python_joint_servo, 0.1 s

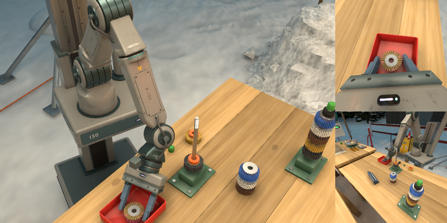R joints -2 30 4 122 -86 40 -42, 563 -83 26, 39 -57 -72, -83 -56 0, 66. Torso joints 418. Camera 1070 -262 869, -65 37 -67, 49 87 0
arm.servo_j([-0.043, 0.522, 0.075, 2.132, -1.502, 0.690, -0.739])
arm.gripper.move(0.066)
torso.move(0.418)

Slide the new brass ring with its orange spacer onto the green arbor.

arm.servo_j([-0.042, 0.521, 0.075, 2.133, -1.502, 0.689, -0.739])
arm.gripper.move(0.072)
